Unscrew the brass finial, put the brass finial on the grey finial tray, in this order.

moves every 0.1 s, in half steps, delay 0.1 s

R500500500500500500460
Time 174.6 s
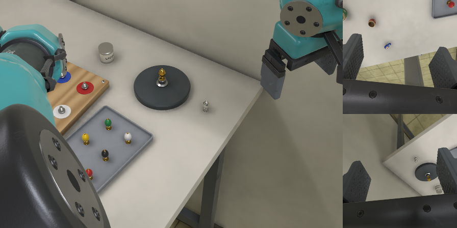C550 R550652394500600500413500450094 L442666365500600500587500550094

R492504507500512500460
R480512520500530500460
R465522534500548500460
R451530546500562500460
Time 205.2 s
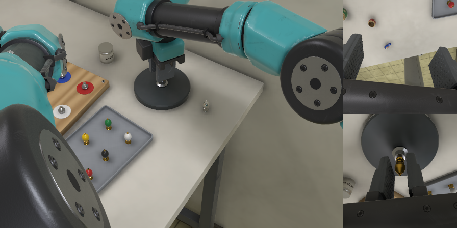C550 R497701444500600500535500406020 L442666365500600500587500550094

R500502500499606502500
R500500500499604502500
R500500500500606500500
R500500500500606500500
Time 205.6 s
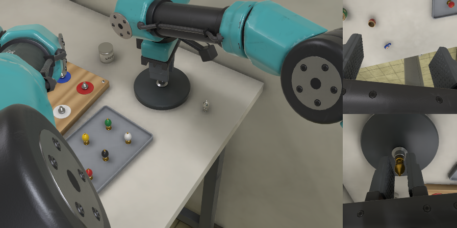C550 R497701444500600500458500409020 L442666365500600500587500550094

R501500498500604500500
R500500500500606500500
R500500500500604500500
R500500500500604500500
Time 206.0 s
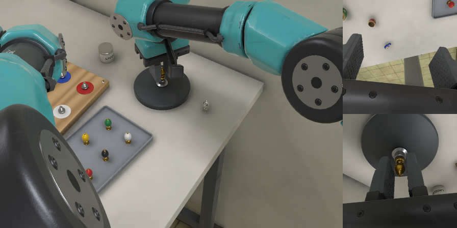C550 R497701444500600500406500466020 L442666365500600500587500550094

R500500500499604502500
R500502500499604502500
R500500500500604500500
R500500500500604500500
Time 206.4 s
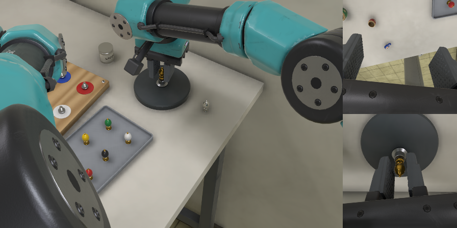C550 R497701444500600500410500544020 L442666365500600500587500550094

R500500500500606500500
R500500500500604500500
R500500500500606500500
R500502500500606500500
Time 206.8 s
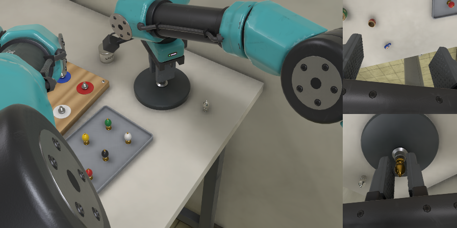C550 R497701444500600500468500595020 L442666365500600500587500550094

R500502500500606500500
R500500500500584500500
R500500500500542500500
R500500500
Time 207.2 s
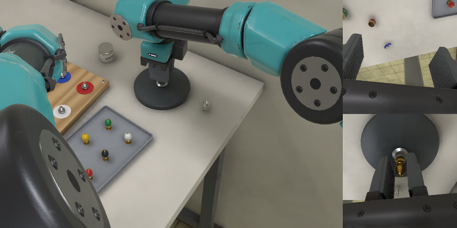C550 R497701444500600500540500592020 L442666365500600500587500550094

hold
R500500500500500500500
hold
hold
R500500500500456500486
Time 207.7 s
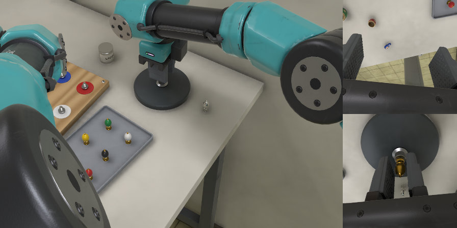C550 R497701444500600500545500589020 L442666365500600500587500550094

R500500500500412500500
R500498500500396500500
R500498500500394500500
R500498500500396500500
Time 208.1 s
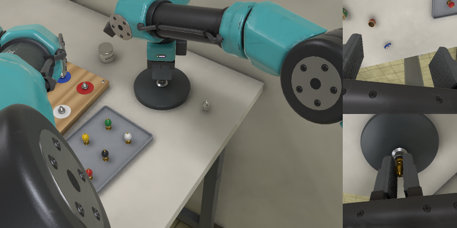C550 R497701444500600500494500600012 L442666365500600500587500550094

R500498500500396500500
R500498500500396500500
R500498500500394500500
R500498500500394500500
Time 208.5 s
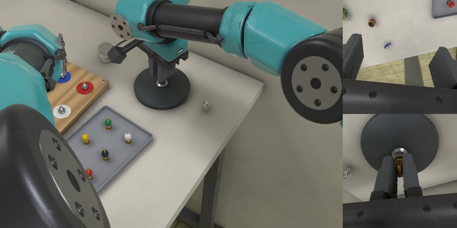C550 R497701444500600500425500566012 L442666365500600500587500550094

R500498500500394500500
R500498500500396500500
R500498500500396500500
R500498500500396500500
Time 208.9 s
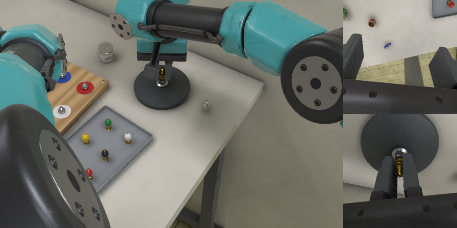C550 R497701444500600500400500492012 L442666365500600500587500550094

R500498500502396501500
R500498500502394501500
R500498500501396498500
R500498500501398498500
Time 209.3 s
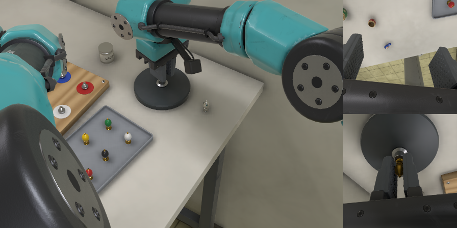C550 R497701444499600500437500423012 L442666365500600500587500550094

R500496500500394500500
R500496500500394500500
R500496500501394498500
R500496500501394498500
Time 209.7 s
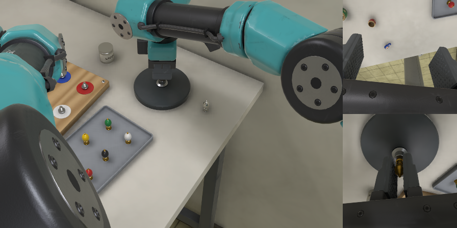C550 R497701444500600500510500400012 L442666365500600500587500550094

R500496500500396500500
R500496500500396500500
R500496500500396500500
R500496500500394500500
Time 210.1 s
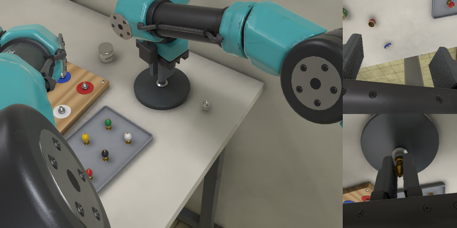C550 R497701444500600500578500437012 L442666365500600500587500550094

R500496500502396501500
R500496500502396501500
R500496500500394500500
R500496500500396500500
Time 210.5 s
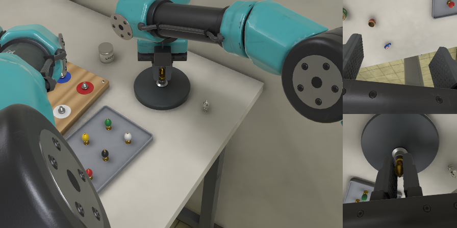C550 R497701444500600500599500512012 L442666365500600500587500550094

R500496500500424500500
R500496500500466500500
R500496500500492500500
hold
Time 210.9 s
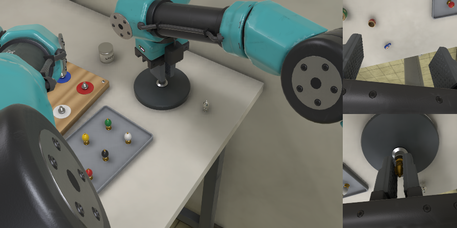C550 R497701444500600500579500562012 L442666365500600500587500550094

R500496500500500500510
R500496500500528500508
R500496500500570500500
R498500499500598500500
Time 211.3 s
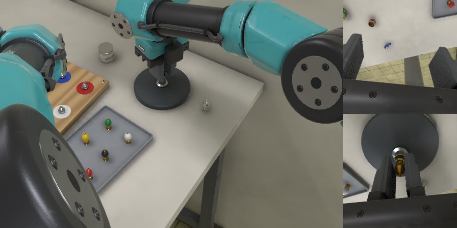C550 R497701444500600500583500556020 L442666365500600500587500550094

R500502500500604500500
R501502498500604500500
R501502498500606500500
R500500500500606500500
